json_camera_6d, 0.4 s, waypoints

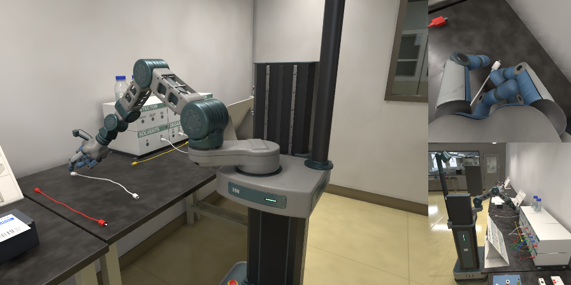R -568 103 1134, -68 69 25, 32 -2 95, 9, tips 0 -41 157, 4 0 151, 0 -13 138, 23 0 98. Base. Camera 1250, -2 -96 -29
{"arm": {"position": [-0.568, 0.103, 1.134], "rotation": [-0.657, -0.725, 0.207, 0.323, -0.023, 0.946], "gripper": 0.009, "thumb": [0.000, -0.041, 0.157], "index": [0.004, 0.000, 0.151], "middle": [0.000, -0.013, 0.138], "ring": [0.023, 0.000, 0.098]}, "base": [0.000, 0.000, 0.000]}

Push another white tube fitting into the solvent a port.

{"arm": {"position": [-0.574, 0.129, 1.147], "rotation": [-0.654, -0.725, 0.217, 0.337, -0.022, 0.941], "gripper": 0.017, "thumb": [0.000, -0.041, 0.157], "index": [-0.010, 0.000, 0.141], "middle": [0.000, -0.006, 0.144], "ring": [0.023, 0.000, 0.098]}, "base": [0.000, 0.000, 0.000]}
